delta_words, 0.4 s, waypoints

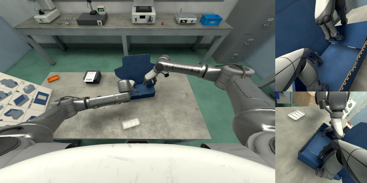R 111 611 476, 21 98 3, -97 21 -14, 31, tips 15 26 134, 26 74 136, 7 73 135, -11 44 71. L -45 659 453, 0 100 0, -22 1 -98, 67, tips 12 -9 133, 26 -93 135, 6 -91 134, -11 -44 70. Base. Head 0 56. Camera 676, 0 83 56, 100 0 0

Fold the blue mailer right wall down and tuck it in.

R right 1 down 6 away 2 tipaway 3 tipright 18 close 1t500502500m499501501r500500499 L left 3 down 18 near 2 tipaway 0 open 2t500501501i500500500m500497501r500500500 B500500500
